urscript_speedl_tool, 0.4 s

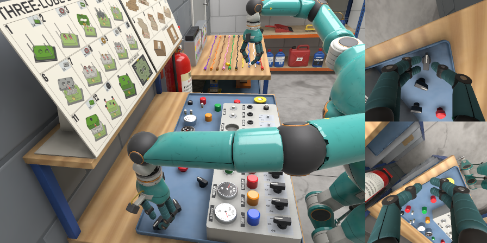R 289 445 1192, -1 100 0, 75 1 -66, 16, tips 0 -17 146, 12 16 147, -12 16 147. L -110 576 436, 0 100 0, -83 0 56, 20, tips 0 19 145, 12 -18 147, -12 -18 147. Base. Camera 1435, -4 54 84, 100 8 0

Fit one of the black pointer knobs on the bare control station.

speedl(in_tool([0.000, 0.000, 0.000, 0.00, 0.00, 0.00]), a=5) # right
rq_move(222) # right
set_thumb([0.000, 0.000, 0.000]) # right
set_index([0.000, 0.000, 0.000]) # right
set_middle([0.000, 0.000, 0.000]) # right
speedl(in_tool([0.001, 0.000, 0.019, 0.00, 0.00, 0.00]), a=5) # left
rq_move(239) # left
set_thumb([0.000, -0.016, 0.000]) # left
set_index([0.000, 0.023, 0.000]) # left
set_middle([0.000, 0.019, 0.000]) # left
set_base([0.000, 0.000, 0.000])
